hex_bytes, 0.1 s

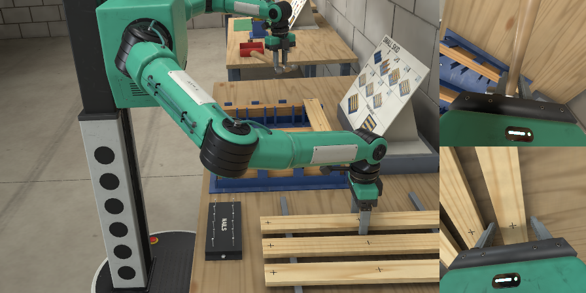R 312 719 983, -1 100 0, 3 0 100, 78. L 205 552 1788, 0 100 0, 92 -1 38, 24. Base. Camera 749, -3 45 89, 100 6 0

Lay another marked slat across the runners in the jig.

800800800800800800A79800800800800800800FFF800800800
